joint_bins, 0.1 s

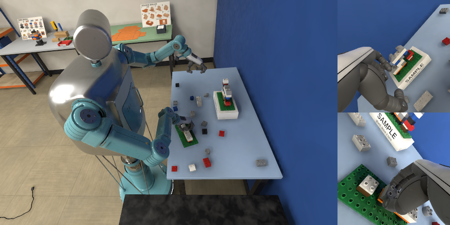R joints 48 2 -95 87 6 -72 79, 370 104 50, 3 1 -100, 94 33 3, 26, tips 14 26 124, 21 67 125, 4 67 125. L joints 21 51 0 119 52 -89 15, 451 360 291, 0 0 -100, -99 15 1, 31, tips 16 -15 107, 16 -79 108, 6 -44 74. Torso joints 396. Base. Camera 402 -613 926, -12 70 -70, 99 6 -11

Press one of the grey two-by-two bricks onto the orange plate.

131 129 126 133 131 125 130 29 128 128 128 128 128 128 128 128 128 127 128 128 129 128 128 128 81 128 128 128 128 128 128 128 128 128 128 128 128 128
